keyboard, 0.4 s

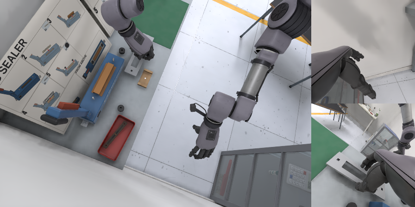R 66 738 438, 0 100 0, 93 0 -37, 47, tips 15 15 125, 23 77 125, 5 77 125, -11 40 61, -27 38 55. L 299 778 77, 0 100 0, 10 0 99, 96, tips 15 12 123, 26 -105 124, 5 -106 125, -16 -106 122, -40 -102 103. Base. Camera 774, 17 95 28, 98 -18 0

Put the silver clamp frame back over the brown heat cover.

R> a49 r74 s51 x15 ring 0 1 -3 little 0 1 -3
